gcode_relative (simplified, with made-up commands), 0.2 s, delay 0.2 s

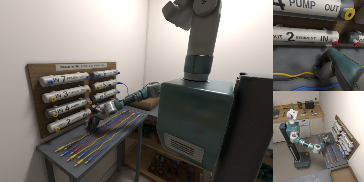R 658 9 15, 10 47 -88, 97 -24 -2, 11, tips 15 29 124, 15 65 125, 7 44 74, -10 40 66, -21 39 60. Base. Camera -34 412 505, 58 -77 -27, -79 -61 5

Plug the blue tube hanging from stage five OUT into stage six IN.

G91 G1 X0.8 Y-1.0 Z9.9 A0.0 B0.0 C0.0 S11.4
M100 (index) 1.1 0.7 0.1
